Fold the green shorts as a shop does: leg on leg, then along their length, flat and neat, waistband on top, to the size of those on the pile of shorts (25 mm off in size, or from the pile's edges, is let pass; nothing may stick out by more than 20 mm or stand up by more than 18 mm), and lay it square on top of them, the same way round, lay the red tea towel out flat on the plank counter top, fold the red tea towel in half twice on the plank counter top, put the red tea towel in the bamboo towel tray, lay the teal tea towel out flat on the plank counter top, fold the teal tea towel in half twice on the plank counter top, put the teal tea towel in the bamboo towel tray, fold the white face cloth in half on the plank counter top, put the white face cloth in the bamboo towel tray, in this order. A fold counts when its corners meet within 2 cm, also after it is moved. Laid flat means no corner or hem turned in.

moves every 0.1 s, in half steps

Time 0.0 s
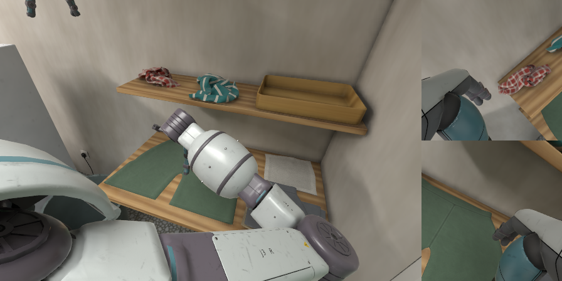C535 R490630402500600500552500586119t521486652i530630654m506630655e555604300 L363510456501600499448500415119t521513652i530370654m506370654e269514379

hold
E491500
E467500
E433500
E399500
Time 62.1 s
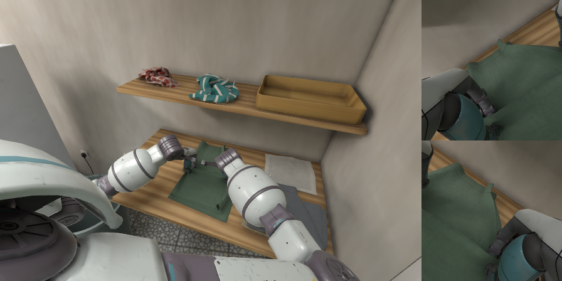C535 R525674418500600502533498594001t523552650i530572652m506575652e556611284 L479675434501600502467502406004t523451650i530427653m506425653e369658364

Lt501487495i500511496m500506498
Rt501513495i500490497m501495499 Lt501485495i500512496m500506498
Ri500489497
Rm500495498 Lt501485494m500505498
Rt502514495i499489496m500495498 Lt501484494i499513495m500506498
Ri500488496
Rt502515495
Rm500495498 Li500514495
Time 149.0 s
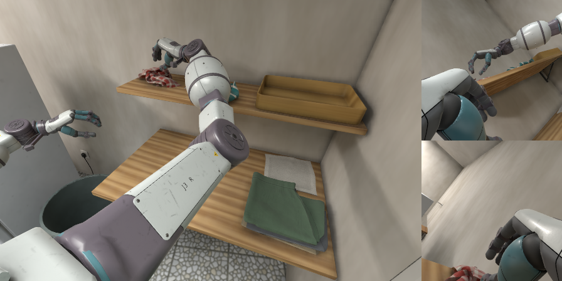C535 R444556488447569550450427547026t522535653i530581655m506582655e505571345 L372620439574558536448582475037t521471653i530413655m506413655e269623317

R501494512496492496500
R503498506498496498500t500501500
hold
hold
hold
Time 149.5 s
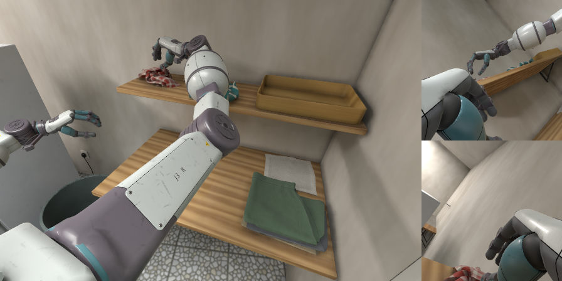C535 R444556489446570547447429546025t522536653i530581655m506581655e501567348 L372620439574558536448582475037t521471653i530413655m506413655e269623317

R498502498500504500500
R494504497502508502500
R490508495502512504500
R485508491504514504500
R485510491507518505500
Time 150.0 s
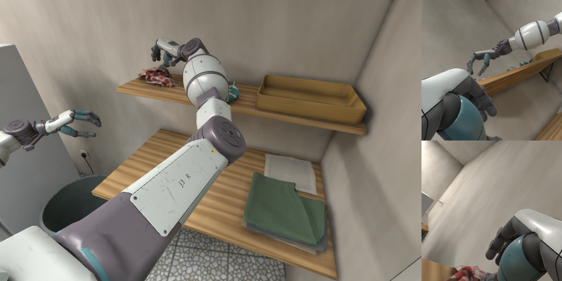C535 R442557488449569552452427549025t522536653i530581655m506581655e505572345 L372620439574558536448582475037t521471653i530413655m506413655e269623317

R485512491507520505500
R485516493507518505500
R486514497505512506500e521508486
R490520501502506504500e509508491
R492522503
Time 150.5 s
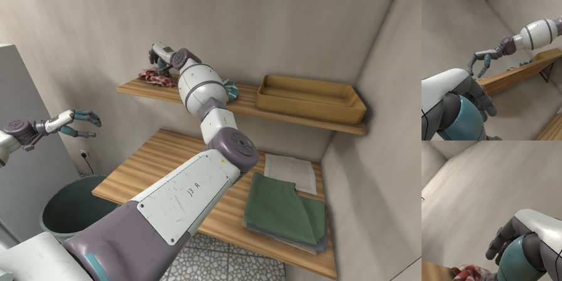C535 R439560488454565561461424552025t522536653i530581655m506581655e511576340 L372620439574558536448582475037t521471653i530413655m506413655e269623317

R492520505
R492516505
R491508507
R489502511
R487500515
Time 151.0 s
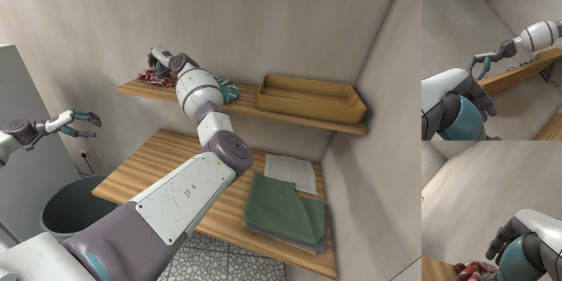C535 R437564489453564561462423551025t522536653i530581655m506581655e508578341 L372620439574558536448582475037t521471653i530413655m506413655e269623317

R487500517
R488502519
R489500517
R491498515
R493494511
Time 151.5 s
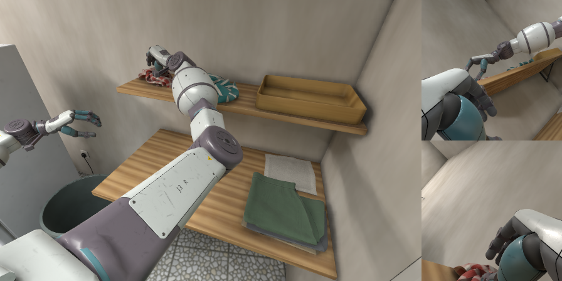C535 R434564494453564561462423551025t522536653i530581655m506581655e503577345 L372620439574558536448582475037t521471653i530413655m506413655e269623317

R497492506
R498492502
hold
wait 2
Ri500499500m500499500
R500502500t500504499i500496499m500497499
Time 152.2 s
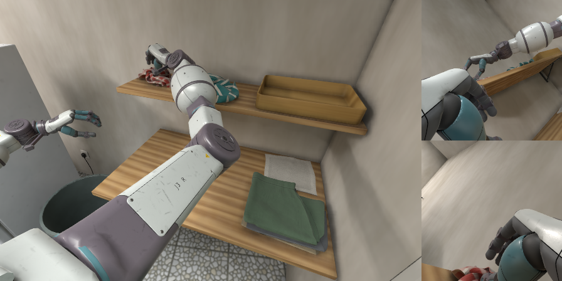C535 R433562495454564561462423551024t522536653i530580655m506580655e502576346 L372620439574558536448582475037t521471653i530413655m506413655e269623317

Rt500501500i500498500
R500504500t500504500i500496500m500495500
Ri500496500
R500504500t500503500i500495500m500495500
Rt500503500
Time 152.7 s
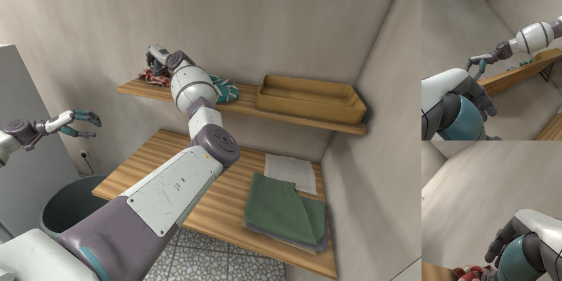C535 R433563495454564561462423551013t522540653i530574655m506573655e501577345 L372620439574558536448582475037t521471653i530413655m506413655e269623317

R500502500t499503500i500496500m500496500
R500502502t499504500
R500504502t500504500i500496500m500497500
R498504500t500504500i500495500m500495500
Rt500504500i500495500m500495500
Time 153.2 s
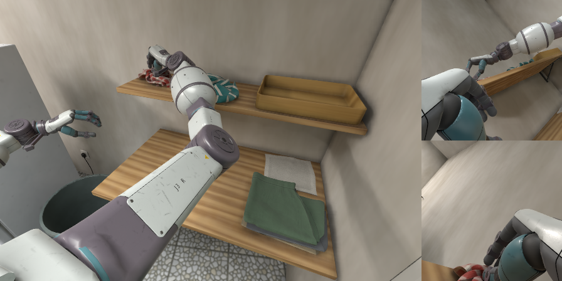C535 R433564495453564561462423551001t521546653i530568655m506568655e501577345 L372620439574558536448582475037t521471653i530413655m506413655e269623317

R500502500t500504500i500494500m500495500
Rt500504500i500494499m500494499
Rt500504500m500495500
Rt500506500i500496499
Rt500507499
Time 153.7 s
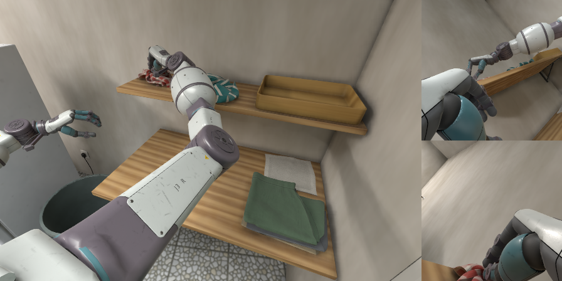C535 R433564495454564561462423551000t521548654i530563655m506563656e501577345 L372620439574558536448582475037t521471653i530413655m506413655e269623317

Rt500505499i500498500m500497499
Rt501509497i500494498m500496498
Rt502514496i500491497m501494497
Rt502516495i499491497m501494497
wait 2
R502494498
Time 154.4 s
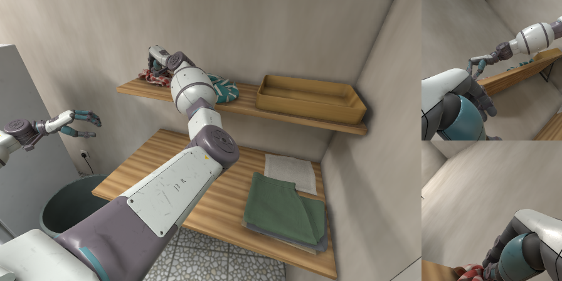C535 R433564495454564561462423551000t521549654i529561654m506562656e501577345 L372620439574558536448582475037t521471653i530413655m506413655e269623317

R503488494
R505480490
R507476487
R511470485
R513468483e529476489
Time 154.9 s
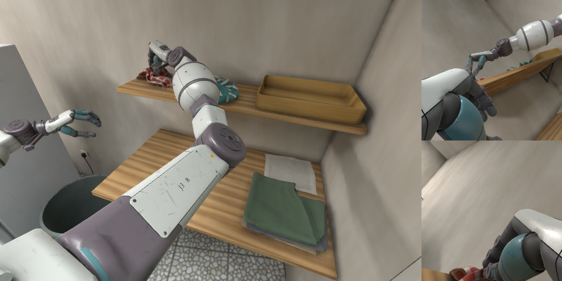C535 R435558492454564561462423551000t521549654i529562655m506562656e505575344 L372620439574558536448582475037t521471653i530413655m506413655e269623317

R510466481e531474489
R510464481e527476490
R509470483e521484492
R509470487e517484492
R507478489e514488495
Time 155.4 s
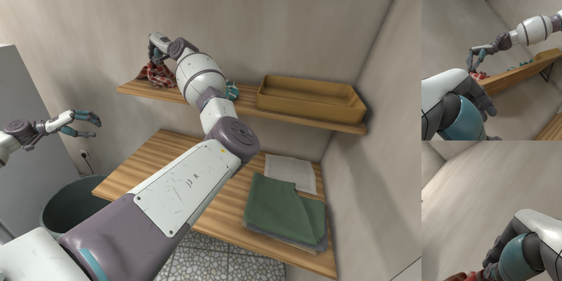C535 R437550487454564561462423551000t521549654i529561655m506562656e511569342 L372620439574558536448582475037t521471653i530413655m506413655e269623317

R503484492e510492495
Re506498497
hold
hold
hold
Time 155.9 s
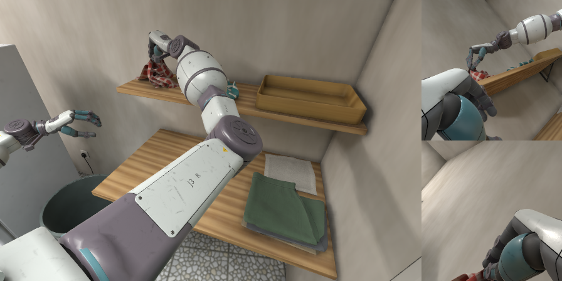C535 R437549487453564561462423551000t521549654i529561655m506562656e513568342 L372620439574558536448582475037t521471653i530413655m506413655e269624317

hold
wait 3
R500484498500500498500
R500466496
R499442490498498498500
R499434486496496496500
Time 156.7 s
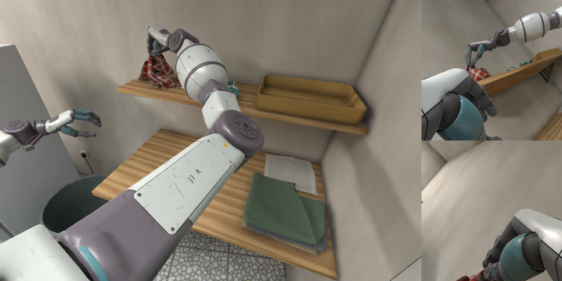C535 R437542486454565560461424552000t521549654i529561655m506562656e513564342 L372620439574558536448582475037t521471653i530413655m506413655e269623317

R500422480496496496500
R500418472494496497500e512440497
R503424466493494495500e516442495
R503432462495494494500e517450490
R502454460496496496500t502516495e523468486
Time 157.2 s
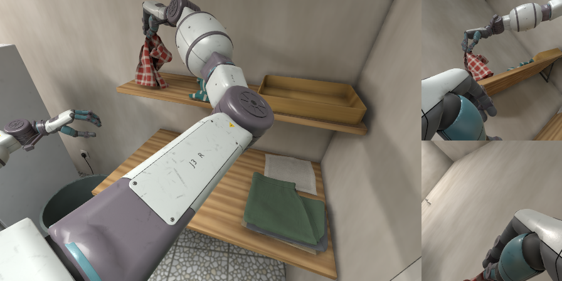C535 R437524478454570555455428553000t521549654i529561654m506562656e516551341 L372620439574558536448582475037t521471653i530413655m506413655e269624317

R502460456496496498500e528474481
R503472446e540484472
R504474435e549488464
R509476425e558490455
R513480417
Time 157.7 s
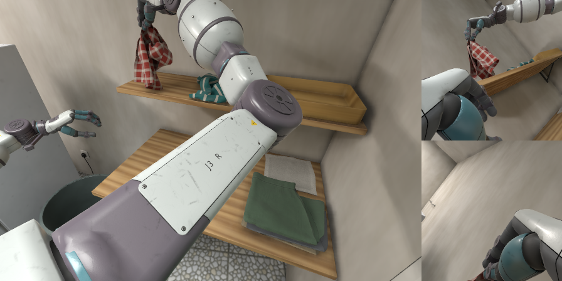C535 R438515463454571554454429553000t521549654i529561655m506562656e527546333 L372620439574558536448582475037t521471653i530413655m506413655e269623317

R514484412
R512484411
R513490415e553494445
R515494418e551496443
R515500424e547500446
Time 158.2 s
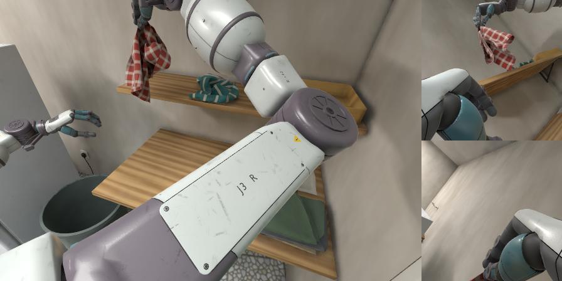C535 R442512440454570554454429553000t521549654i529561655m506562656e542544319 L372620439574557536448582475037t521471653i530413655m506413655e269623317

R516512428
R518524432
R518530432
R520540432
R518544434
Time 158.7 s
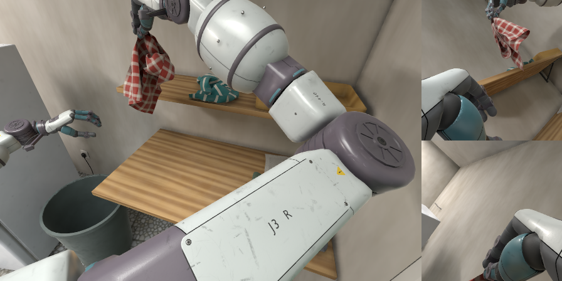C535 R446519422454571554454429553000t521549654i529561655m506562656e553549305 L372620439574558536448582475037t521471653i530413655m506413655e269624317

R519548440e535522441
R518546448e529518445
R513538463e522516456
R510528473
R505518488
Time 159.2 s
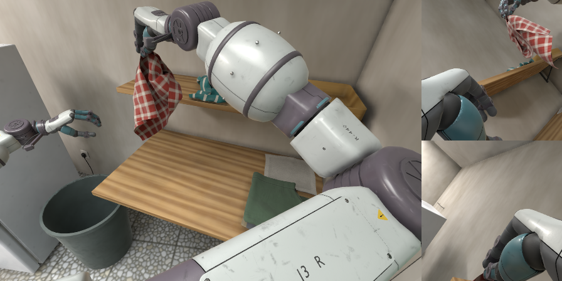C535 R450529410454571554454429553000t521549654i529561655m506562656e560553292 L372620439574558536448582475037t521471653i530413655m506413655e269623316

hold
R500500502500500500500
hold
hold
hold
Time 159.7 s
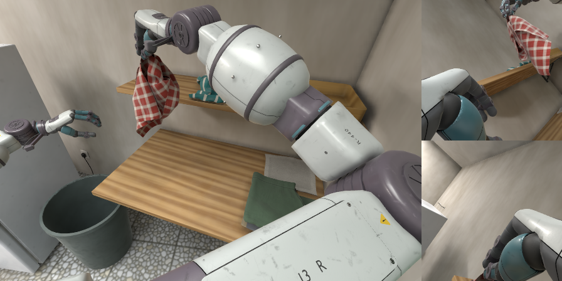C535 R451530410454571553454429553000t521549654i529561655m506562656e560554291 L372620439574558536448582475037t521471653i530413655m506413655e269623316

hold
hold
hold
hold
hold
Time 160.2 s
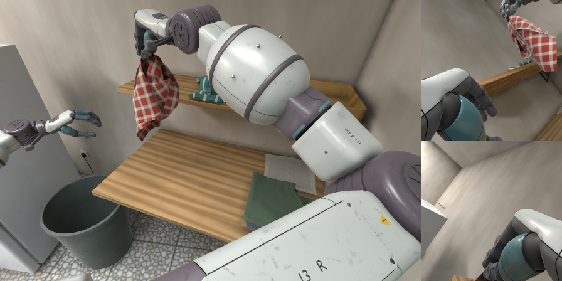C535 R451530410454571553454429553000t521549654i529561655m506562656e560554291 L372620439574558536448582475037t521471653i530413655m506413655e269623316

hold
hold
hold
hold
hold
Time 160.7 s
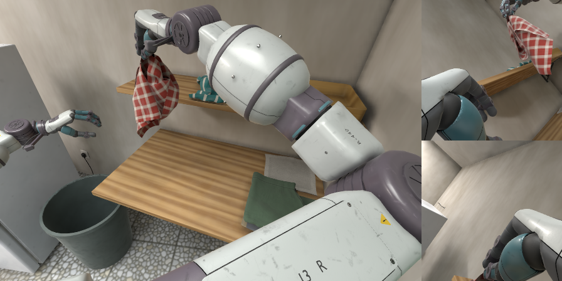C535 R451530410454571553454429553000t521549654i529561655m506562656e560554291 L372620439574558536448582475037t521471653i530413655m506413655e269623316

hold
hold
hold
hold
hold
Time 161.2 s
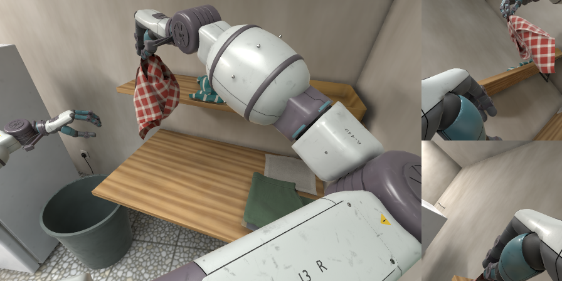C535 R451530410454571553454429553000t521549654i529561655m506562656e560554291 L372620439574558536448582475037t521471653i530413655m506413655e269623316

hold
hold
hold
hold
hold
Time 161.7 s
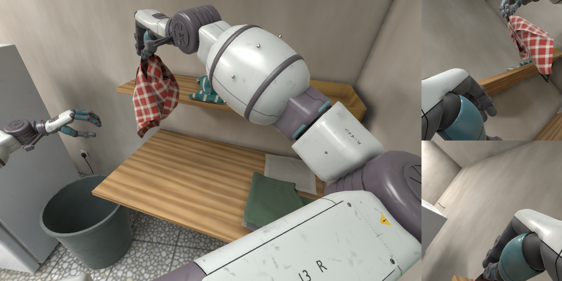C535 R451530410454571553454429553000t521549654i529561655m506562656e560554291 L372620439574558536448582475037t521471653i530413655m506413655e269623316

hold
hold
hold
hold
hold
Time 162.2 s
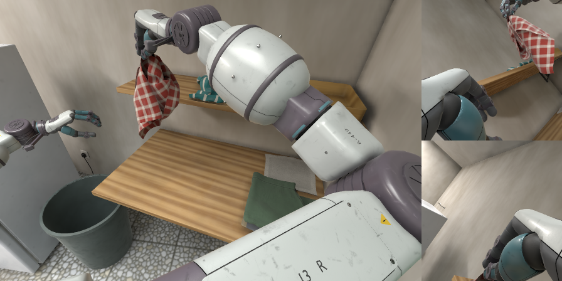C535 R451530410454571553454429553000t521549654i529561655m506562656e560554291 L372620439574558536448582475037t521471653i530413655m506413655e269623316

hold
hold
hold
hold
hold
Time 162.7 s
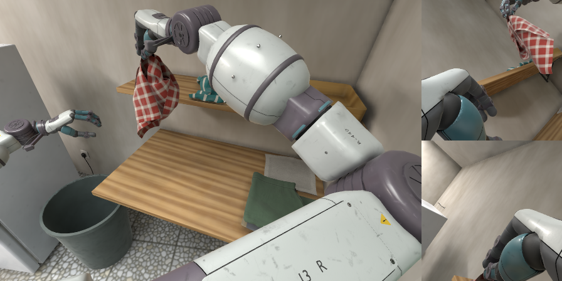C535 R451530410454571553454429553000t521549654i529561655m506562656e560554291 L372620439574558536448582475037t521471653i530413655m506413655e269623316

hold
hold
hold
hold
L502502496499500494500
L503504492497498490500t500501500
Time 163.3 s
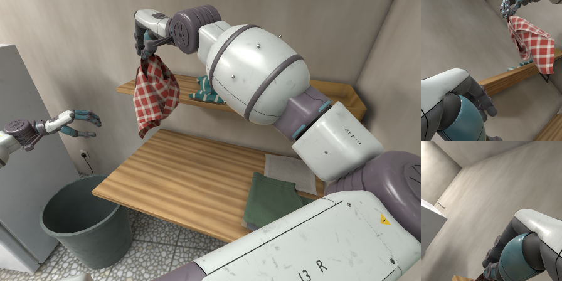C535 R451530410454571553454429553000t521549654i529561655m506562656e560554291 L372620439574557536449582475037t521471653i530413655m506413655e270624316

L507510487495496484500
L509508483494496480500i500499500
L512512479492496475500
L514512477492494473500t500501500m500499500e550564455
L516512477489494471500
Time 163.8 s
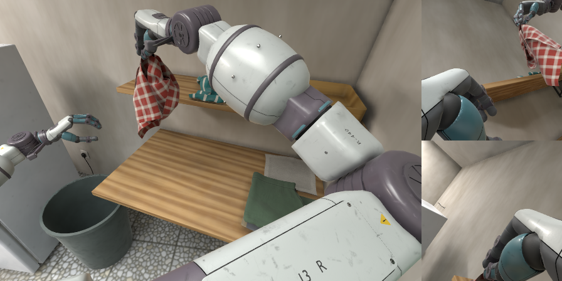C535 R451530410454571553454429553000t521549654i529561655m506562656e560554291 L375622435582546535464588468038t521471653i530412655m506413655e278636307

L518512476489494469500i500499500m500499500
R500498498 L518508476491494469500
L520510476491494471500t500501500m500499500
L522508476491494471500
L524508476489494471500i500499500
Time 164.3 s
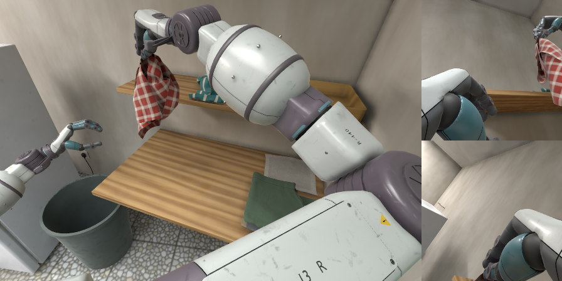C535 R451530409454571553454429553000t521549654i529561655m506562656e561554291 L380623429589526537490591459040t521472653i530411655m506411655e293650295

L526508478489494471500
L526508478491494471500t501501501m500499500
L526508478491494471500e590544450
L528506477489494471500t500501500i500499500
L530504477489494471500
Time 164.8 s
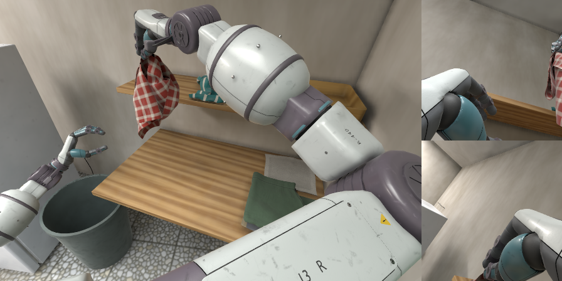C535 R451530409454571553454429553000t521549654i529561655m506562656e561554291 L387624423591504541518585451043t521474654i530410655m506410655e313661283

L530506479491492471500
L530506479491492471500t500501500m500499500
L534506481491494471500
L534504481489494471500
L536502481489494471500t500501500i500499500
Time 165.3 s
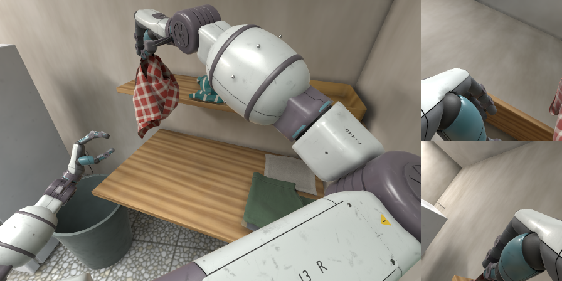C535 R451530409454571553454429553000t521549654i529561655m506562656e561554291 L396625418587484547543572445045t521474653i530410655m505409655e337667271

L536500479491494471500
L540500478491494471500m500499500
L542500478489494471500e589496460
L540498480492494473500e567494464
L525498486494496482500e519498482
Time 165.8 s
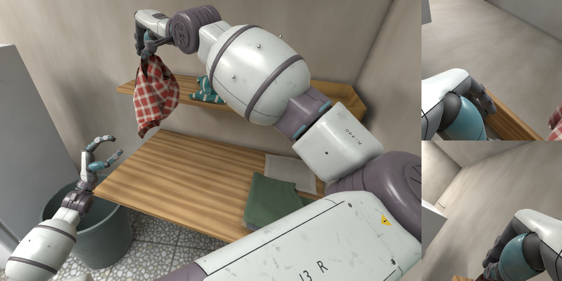C535 R451530409454571553454429553000t521549654i529561655m506562656e561554291 L405623412578467553562554443046t521475653i530409655m505408655e360667261

Le472502500
L500500500e445504513
Le441502517
Le441502517
Le441500519
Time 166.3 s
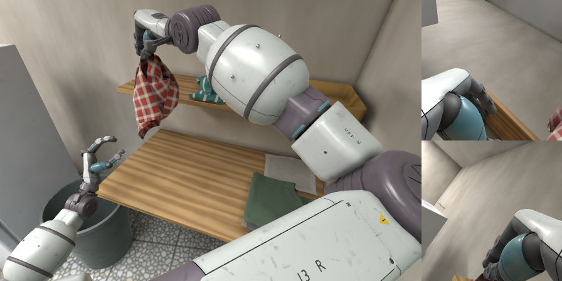C535 R450530409454571553454429553000t521549654i529561655m506562656e561554291 L406623412576465554564551443046t521475653i530409655m505408655e350668263

Le444500521
Le444498523
L500500500e444496523
Le442494527
Le442492529
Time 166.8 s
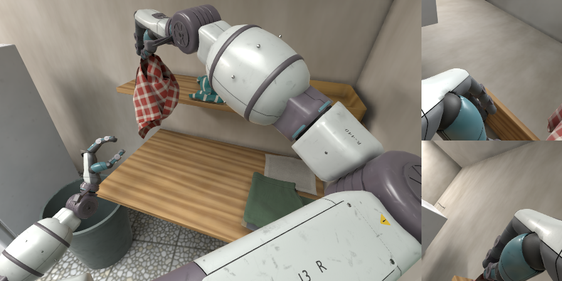C535 R450530409454571554454429553000t521549654i529561655m506562656e561554291 L406623412576465554564551443046t521475653i530409655m505408655e335667268

Le441490531
Le439488535
Le437486538
L500500500e437484542
L502498500500502498500t500501500e443482541
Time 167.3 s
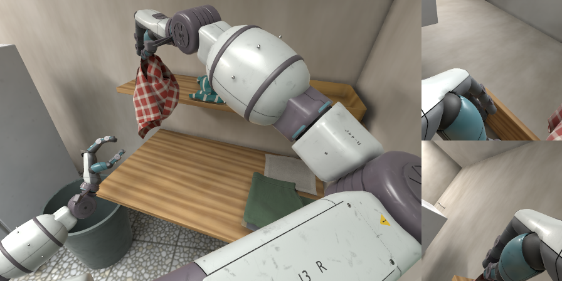C535 R451530409454571553454429553000t521549654i529561655m506562656e561554291 L406623412576465555564551443046t521475653i530409655m505408655e319664277

L517496492497500488500e495496514
L535494483494496478500e555514483
L548494478492494473500i500499500e582522473
L552492477489494471500e577518481
L552488479489494471500t500501500m500499500e569514490
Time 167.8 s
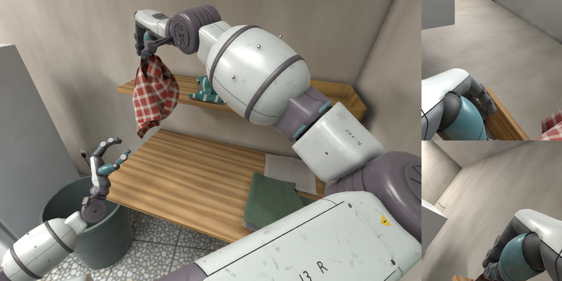C535 R451530409454571553454429553000t521549654i529561655m506562656e561554291 L415621408567455559574535443047t521476653i530408655m505408655e329666276

L550490480489494471500e564512494
L546492480492494473500e556508501
L543490482492494477500e545504508
L535490487494496482500i500499500e533502511
L525496492495498486500e525502510
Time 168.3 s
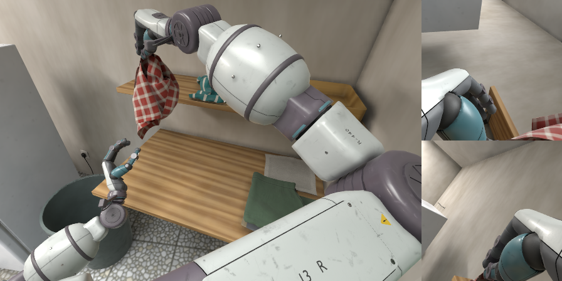C535 R451530409454571554454429553000t521549654i529561655m506562656e561554291 L426618404553447566582513445049t521476653i530407655m505407655e342668276

L514498497e513502507
L506498499500500496500
hold
hold
hold
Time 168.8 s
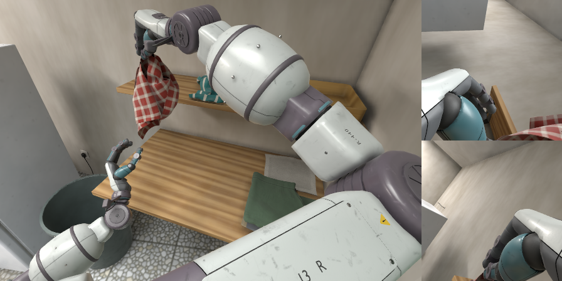C535 R451530409454571553454429553000t521549654i529561655m506562656e561554291 L427618403550445567583509445049t521476653i530407655m505407655e344668277

hold
hold
hold
hold
hold
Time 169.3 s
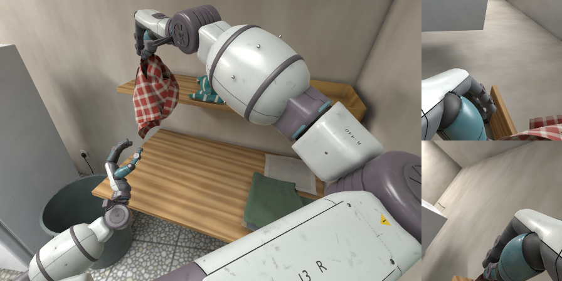C535 R451530409454571553454429553000t521549654i529561655m506562656e561554291 L427618403550445567583509445049t521476653i530407655m505407655e344668277

hold
hold
hold
hold
hold
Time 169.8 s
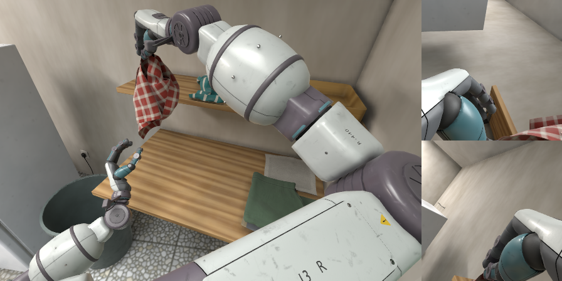C535 R451530409454571553454429553000t521549654i529561655m506562656e561554291 L427618403551445567583509445049t521476653i530407655m505407655e344668277

hold
hold
hold
hold
hold
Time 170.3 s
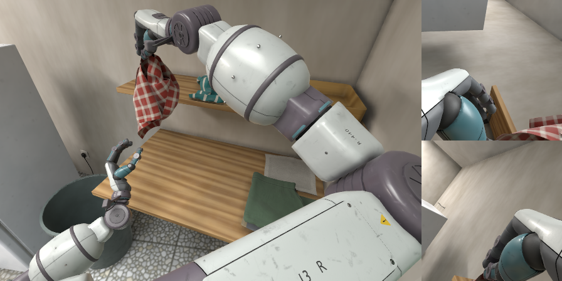C535 R451530409454571553454429553000t521549654i529561655m506562656e561554291 L427618403551445567583509445049t521476653i530407655m505407655e344668277

hold
hold
hold
hold
hold
L502496504i500501500e495498512
